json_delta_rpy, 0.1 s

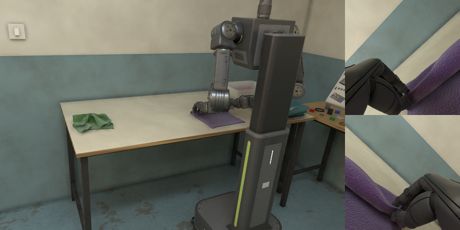R 371 -98 34, 53 0 -85, 85 0 53, 2, tips 13 28 105, 22 41 105, 4 44 107, -11 39 102, -24 41 92. L 373 115 32, 53 0 -85, -85 0 -53, 0, tips 12 -27 104, 16 -41 105, 2 -38 105, -11 -39 102, -24 -41 92. Base. Camera -1075 1063 658, 83 -44 -36, -45 -89 6

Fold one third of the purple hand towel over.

{"right": {"position": {"x": -0.6, "y": 0.1, "z": -0.1}, "rotation": {"roll": 0.0, "pitch": 0.7, "yaw": 0.0}, "grip": 0.28, "thumb": {"thumb_x": -0.5, "thumb_y": -10.4, "thumb_z": 1.9}, "index": {"index_x": 0.9, "index_y": 9.1, "index_z": 1.0}, "middle": {"middle_x": 0.3, "middle_y": 9.4, "middle_z": 1.4}, "ring": {"ring_x": -0.5, "ring_y": 8.2, "ring_z": 0.3}, "little": {"little_x": 0.5, "little_y": 6.8, "little_z": -0.4}}, "left": {"position": {"x": -0.7, "y": 0.3, "z": -0.4}, "rotation": {"roll": 0.2, "pitch": 1.0, "yaw": 0.0}, "grip": 0.31, "thumb": {"thumb_x": -0.6, "thumb_y": 9.1, "thumb_z": 1.4}, "index": {"index_x": -0.3, "index_y": -9.1, "index_z": 0.8}, "middle": {"middle_x": 0.4, "middle_y": -10.0, "middle_z": 1.1}, "ring": {"ring_x": 0.4, "ring_y": -5.3, "ring_z": -0.4}, "little": {"little_x": 1.3, "little_y": -7.9, "little_z": -0.4}}}
